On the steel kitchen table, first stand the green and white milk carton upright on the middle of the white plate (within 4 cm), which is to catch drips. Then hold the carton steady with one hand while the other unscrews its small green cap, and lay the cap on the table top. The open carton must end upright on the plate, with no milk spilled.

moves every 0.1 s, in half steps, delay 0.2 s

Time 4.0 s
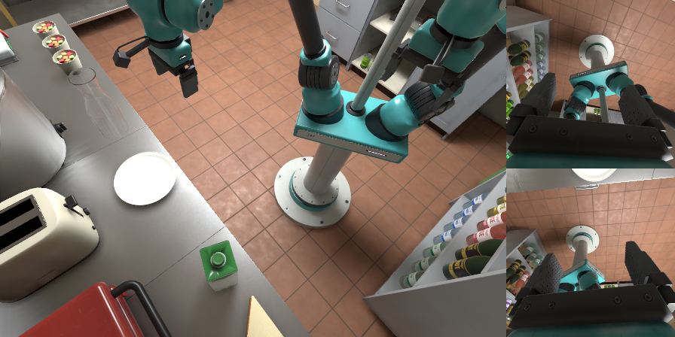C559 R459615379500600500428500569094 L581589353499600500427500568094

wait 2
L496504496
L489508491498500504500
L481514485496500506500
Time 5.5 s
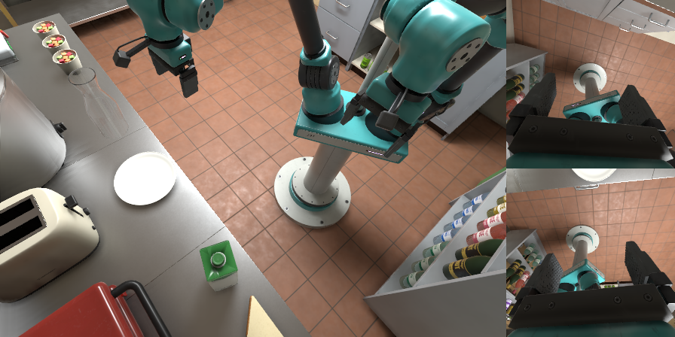C559 R459615379500600500428500569094 L559607332479596483429497571094

L436560436483506521500
L440560436481506521500
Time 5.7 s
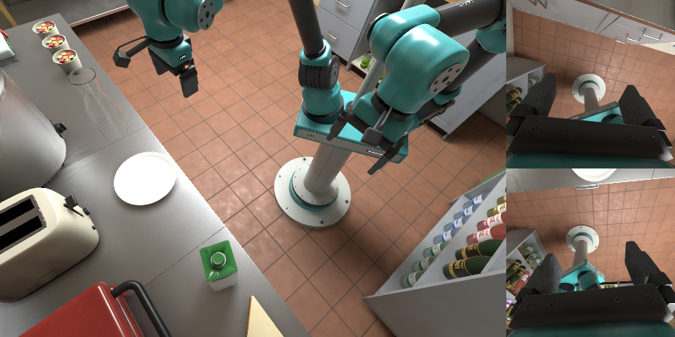C559 R459615379500600500428500569094 L552614325472593478431496572094

L438564436480508523500
L438564438480510523500
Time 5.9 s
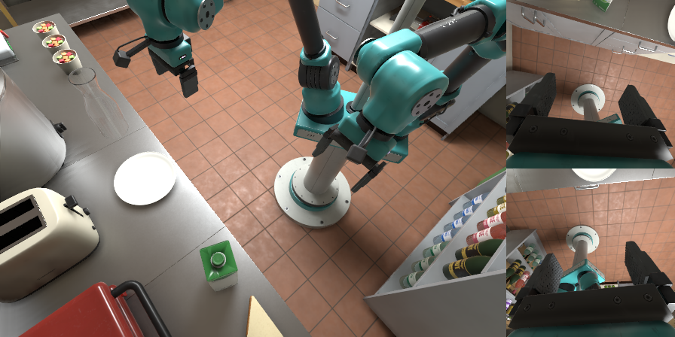C559 R459615379500600500428500569094 L546620318465589472433496574094

L444562442480510523500
L446562446480510523500
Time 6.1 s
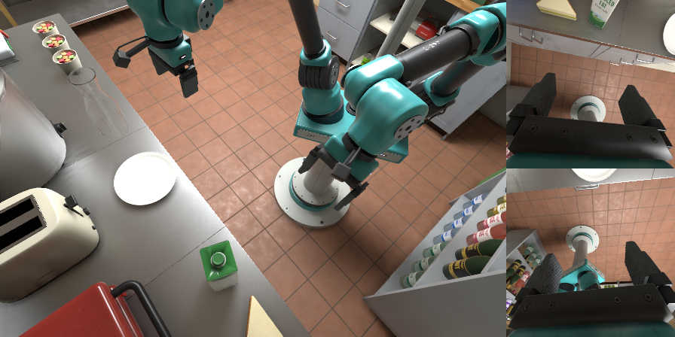C559 R459615379500600500428500569094 L541625312458585469435496576094

L449562448482510523500
L449562452482512523500
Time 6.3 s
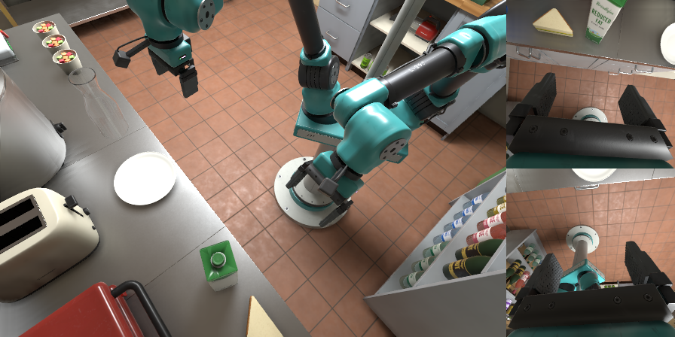C559 R459615379500600500428500569094 L533634305449578464439497579094

L455558459482512523500
L458558465482512525500
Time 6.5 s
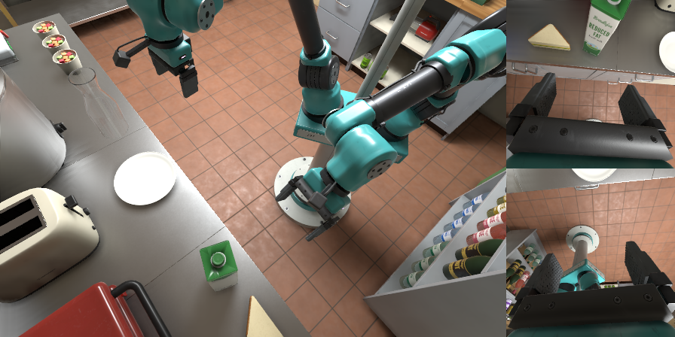C559 R459615379500600500428500569094 L528641300441571461442497582094

L464556469484512523500
L468552474485512521500
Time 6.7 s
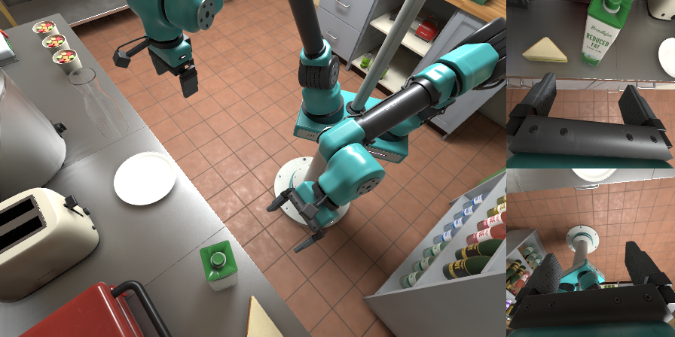C559 R459615379500600500428500569094 L524645296436565460446498584094

L471550478487512521500
L475548482487512521500
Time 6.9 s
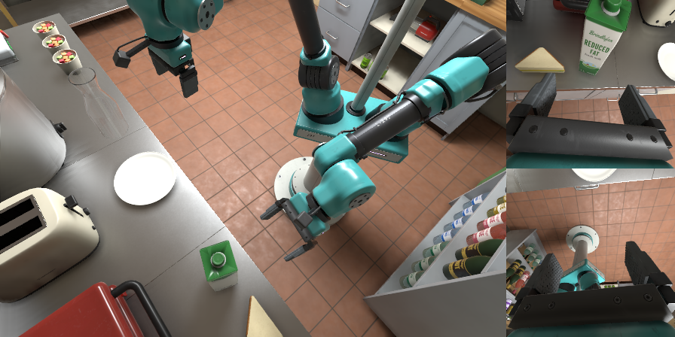C559 R459615379500600500428500569094 L519653293427555460451498587094

L479544489489512521500
L485542491491510519500
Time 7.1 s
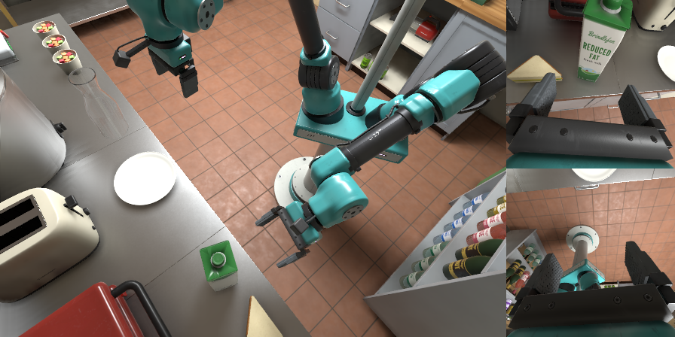C559 R459615379500600500428500569094 L516658291422548460455499589094

L486534495491508517500
L488532495493508516500
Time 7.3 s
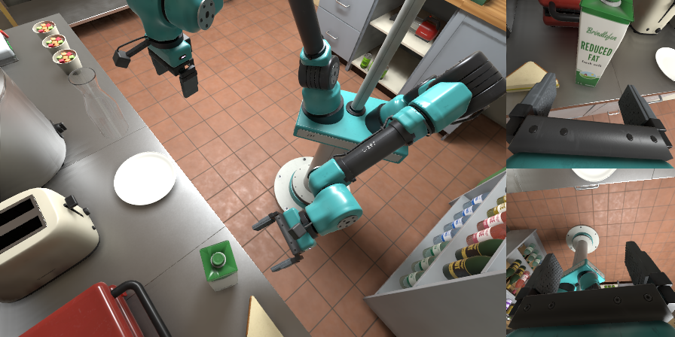C559 R459615379500600500428500569094 L515662290417541462458499591094

L492528497493506514500
L496526500495506512500
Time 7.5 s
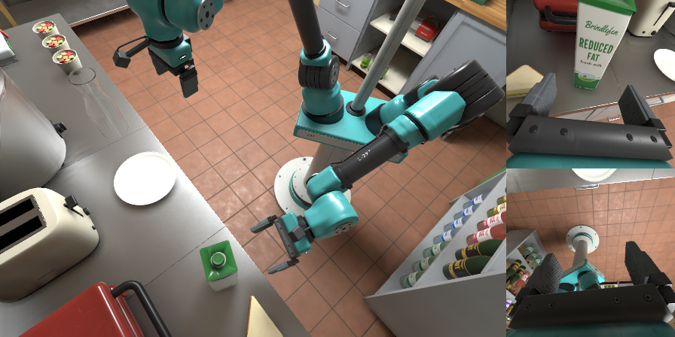C559 R459615379500600500428500569094 L513666289413534463461500592094

L496520502495506512500
L498514500495504510500
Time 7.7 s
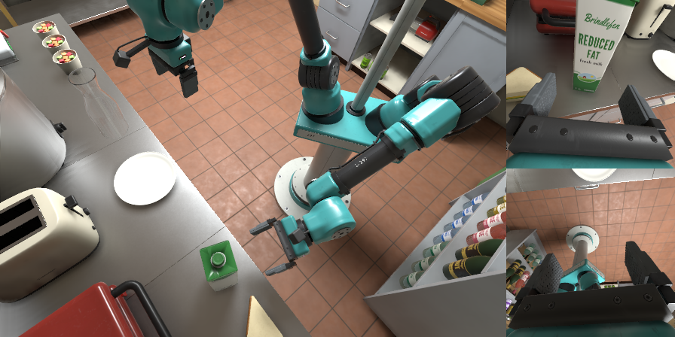C559 R459615379500600500428500569094 L513668289412531464462500593094

L498512502498502506500
L500508500
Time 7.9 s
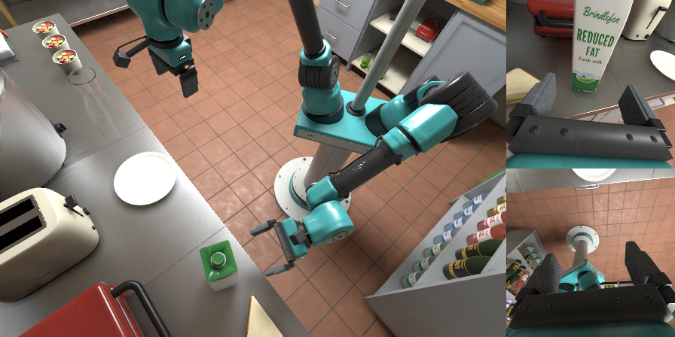C559 R459615379500600500428500569094 L512670289410526466465500594094

L498502500500502502500
hold
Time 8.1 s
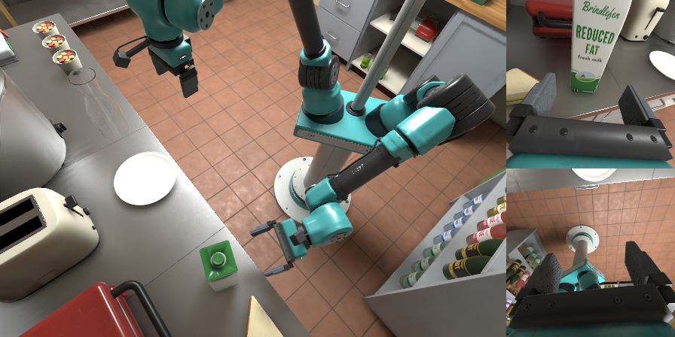C559 R459615379500600500428500569094 L512671289409525466465500594094

L500500500
hold
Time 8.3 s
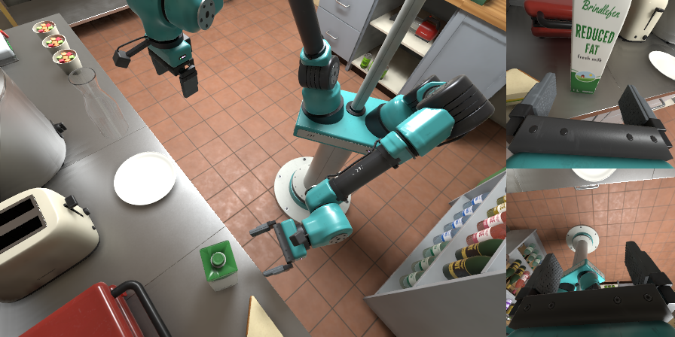C559 R459615379500600500428500569094 L512671289409524467466500594094

hold
L481504491500498502500
L459510479498498504500
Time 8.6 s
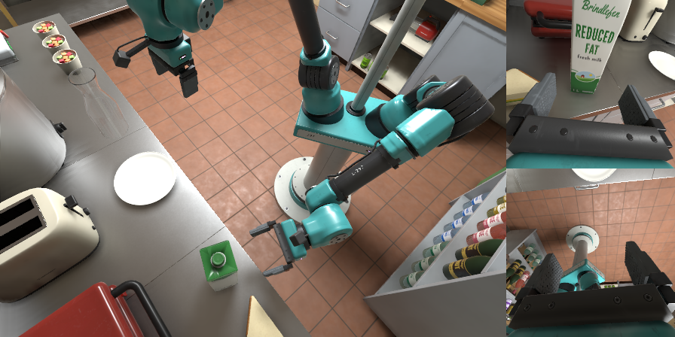C559 R459615379500600500428500569094 L512672289409524467466500594094

L440518472498498506500
L430516465497498510500
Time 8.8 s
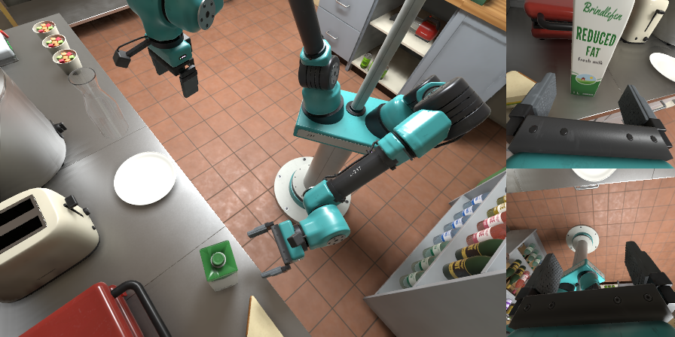C559 R459615379500600500428500569094 L508673287409523466465500594094

L430514469495498510500
L438508474495500508500
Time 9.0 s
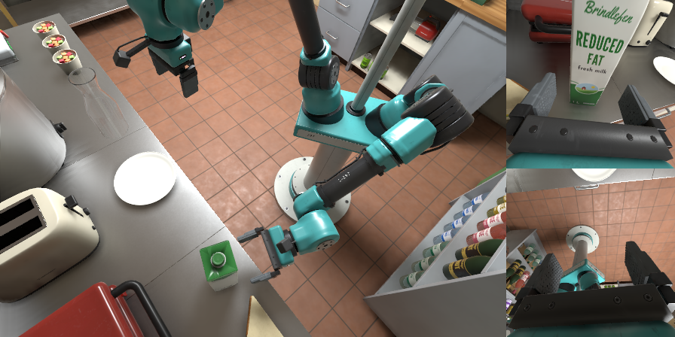C559 R459615379500600500428500569094 L500674284408519465464500593094

L451502481498500504500
L467500486
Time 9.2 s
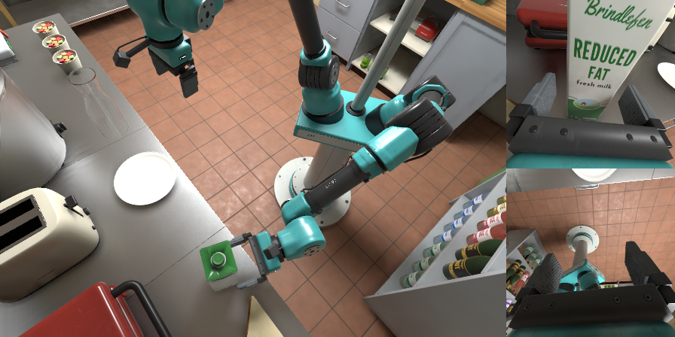C559 R459615379500600500428500569094 L493675281408516465464500593094

L482498493
hold
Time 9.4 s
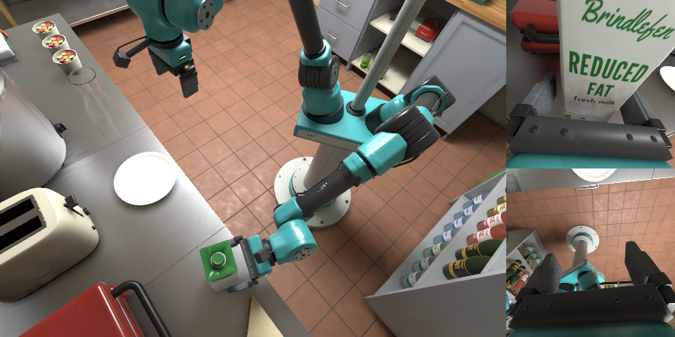C559 R459615379500600500428500569094 L489675279408516465464500593094

hold
L500500500500500500493
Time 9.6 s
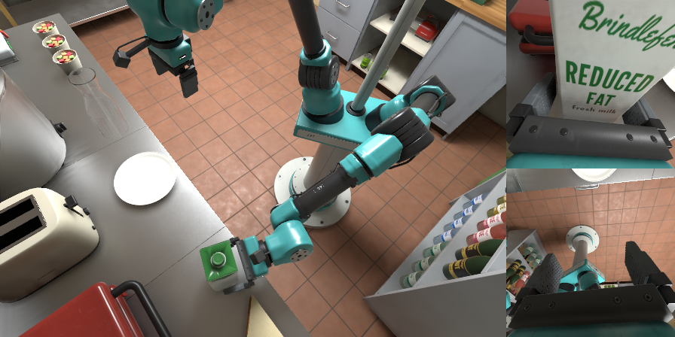C559 R459615379500600500428500569094 L489675279408516465464500593094

hold
hold
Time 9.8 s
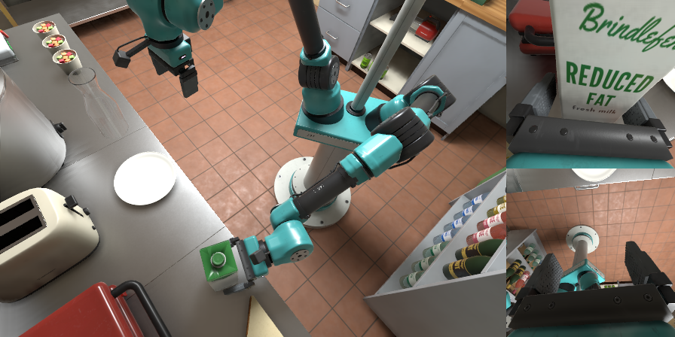C559 R459615379500600500428500569094 L489675279408516465464500593091

L500500500500500500493
hold
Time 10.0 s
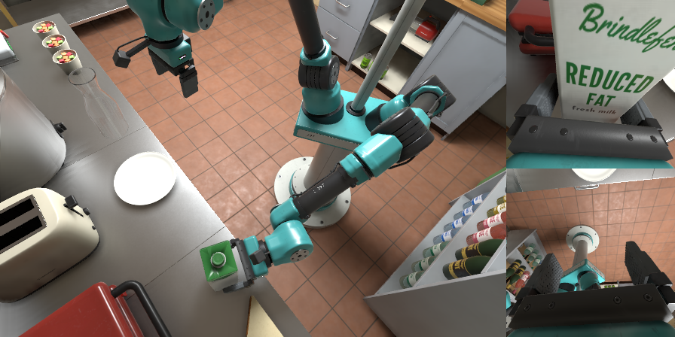C559 R459615379500600500428500569094 L489675279408516465464500593087

L500500500500500500493
hold
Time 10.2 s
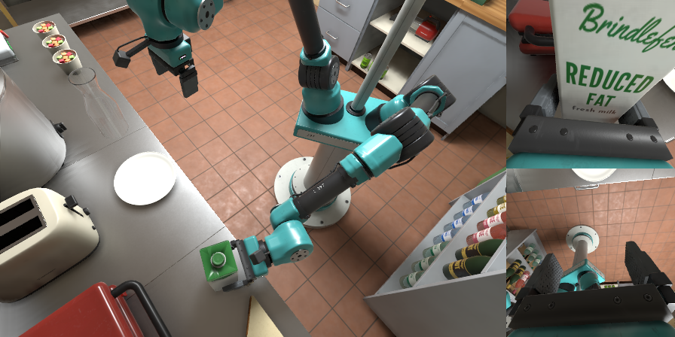C559 R459615379500600500428500569094 L489675279408516465464500593080

L500500500500500500493
hold
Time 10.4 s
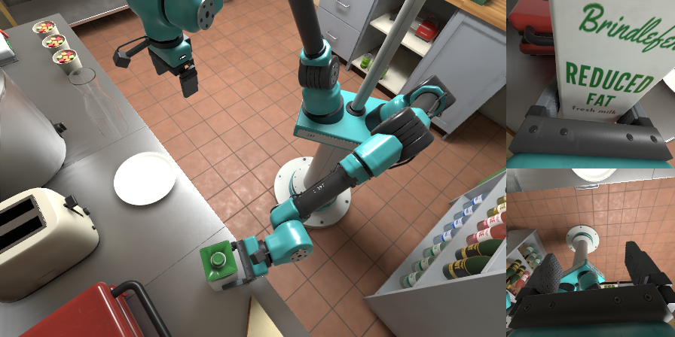C559 R459615379500600500428500569094 L489675279408516465464500593073

L500500500500500500493
hold
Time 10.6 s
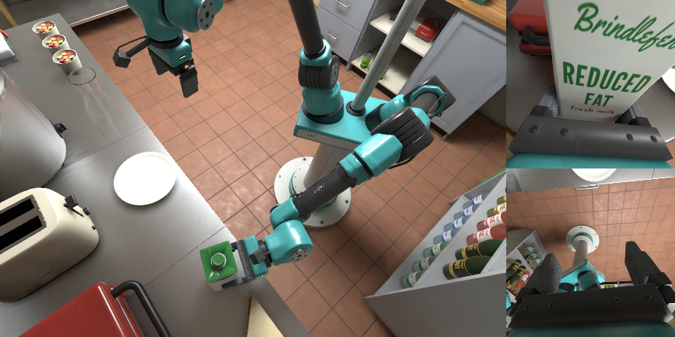C559 R459615379500600500428500569094 L489675279408516465464500593068

L500500500500500500493
L500498498500500500504
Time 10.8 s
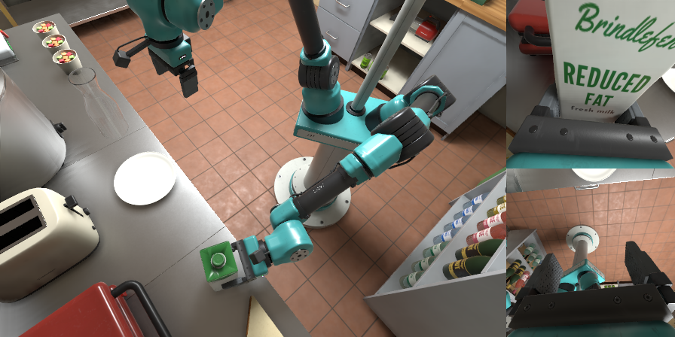C559 R459615379500600500428500569094 L489675279408516465464500593067

L500480498
L500460498
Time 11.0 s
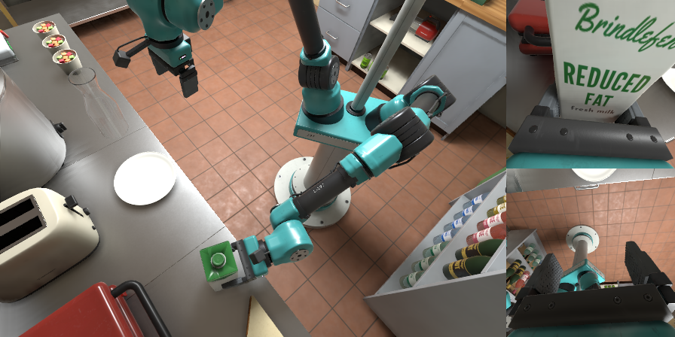C559 R459615379500600500428500569094 L489675279408516465464500593067

L500446500
L500452502500500502500
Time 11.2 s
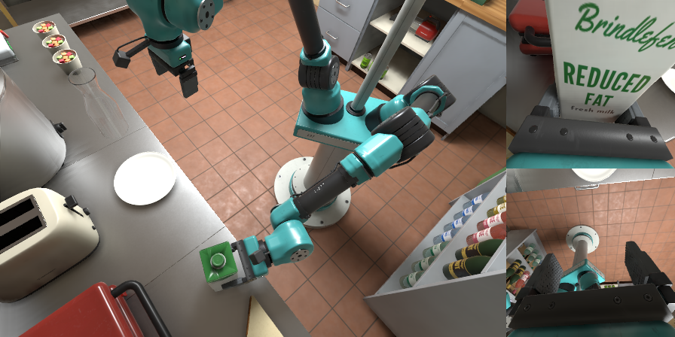C559 R459615379500600500428500569094 L489673279408516465464500593067

L500468502
hold
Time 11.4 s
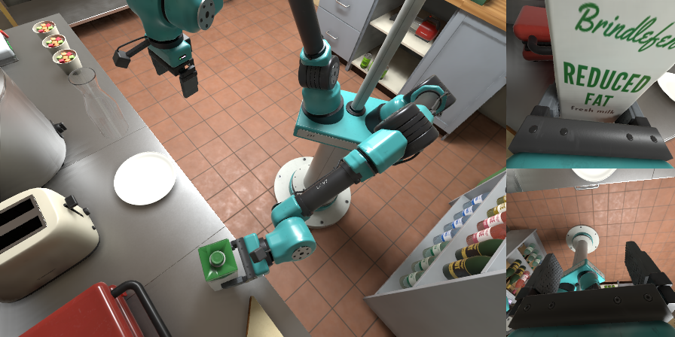C559 R459615379500600500428500569094 L489667279408516465464500593067

hold
L487498517
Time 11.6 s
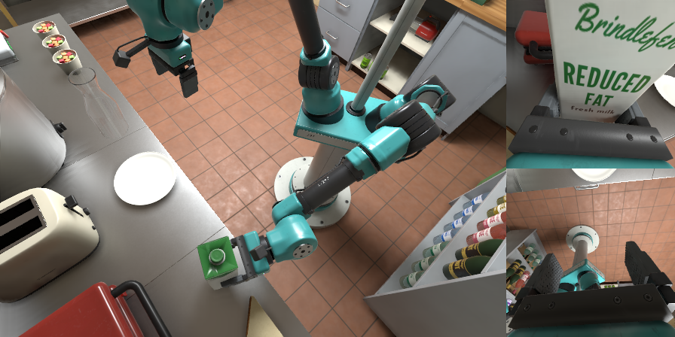C559 R459615379500600500428500569094 L489665279408516465464500593067

L469498538500504502500
L452498559500506500500
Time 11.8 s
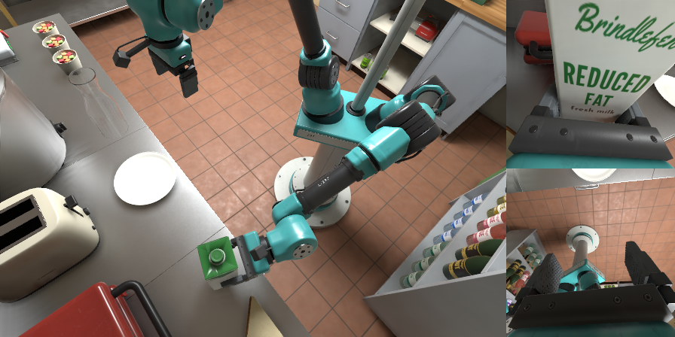C559 R459615379500600500428500569094 L488665280408516465464500593067

L443498568500506500500
L434496582500508500500
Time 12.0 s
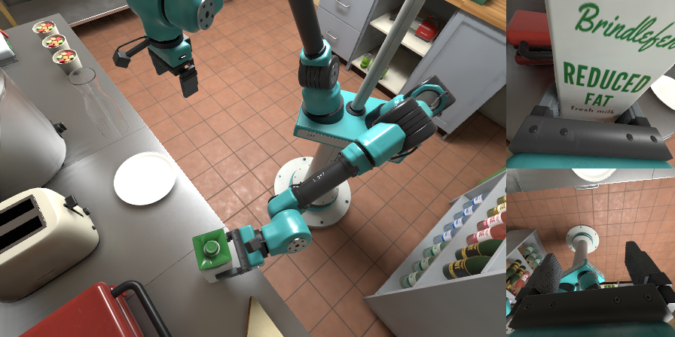C559 R459615379500600500428500569094 L483666286407516467466500594067

L432498586500508502500
L430498587500508502500
